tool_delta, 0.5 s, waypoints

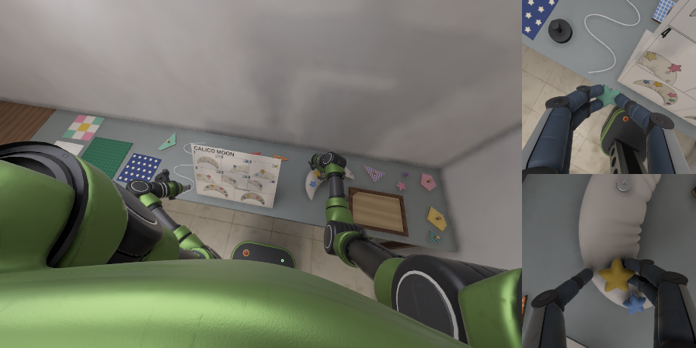R 307 924 457, 17 99 3, 57 -7 -82, 44, tips 0 -31 145, 12 30 146, -12 30 146. L -371 813 312, -9 93 35, 97 0 23, 14, tips 0 16 145, 12 -15 146, -12 -15 146. Base. Head 11 64. Camera 985, 0 90 44, 100 0 0

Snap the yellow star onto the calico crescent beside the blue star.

R500500500500500500527t500495500i500520499m500528500 L500500500500500500486t500486494i500511496m500511496 B500500500
